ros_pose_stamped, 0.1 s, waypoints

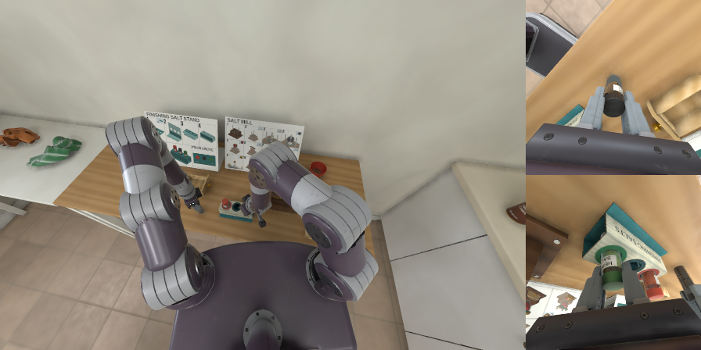R 375 64 79, 38 31 -87, -63 78 0, 29. L 386 299 77, 0 -1 -100, 91 42 0, 29. Base. Camera 14 -2 855, 57 -2 -82, -4 -100 0
right_pose: {position: {x: 0.3748, y: 0.0639, z: 0.0795}, orientation: {x: -0.320, y: 0.912, z: 0.086, w: 0.241}}
right_gripper: {position: 0.0289}
left_pose: {position: {x: 0.3865, y: 0.2988, z: 0.0771}, orientation: {x: 0.539, y: 0.842, z: -0.002, w: 0.003}}
left_gripper: {position: 0.0289}
base: {forward: 0.0000, left: 0.0000, turn_left: 0.000}

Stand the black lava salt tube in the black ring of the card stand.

right_pose: {position: {x: 0.3743, y: 0.0640, z: 0.0785}, orientation: {x: -0.320, y: 0.912, z: 0.085, w: 0.241}}
right_gripper: {position: 0.0151}
left_pose: {position: {x: 0.3856, y: 0.2987, z: 0.0768}, orientation: {x: 0.537, y: 0.843, z: -0.001, w: 0.002}}
left_gripper: {position: 0.0150}
